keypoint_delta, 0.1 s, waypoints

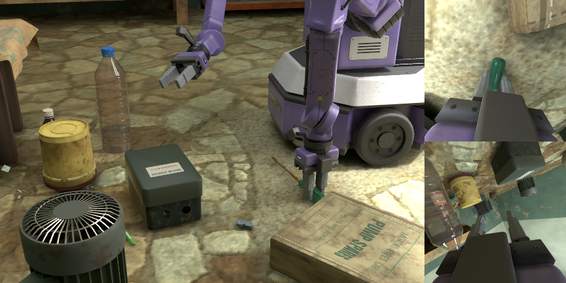R -119 437 1355, -51 34 -79, 79 -18 -59, 50. L 246 646 1099, 1 100 0, -93 1 -37, 24. Camera 661, -1 42 91, 100 1 0

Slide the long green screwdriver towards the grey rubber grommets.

R499499500506501498499502504 L493492493507499499493499502
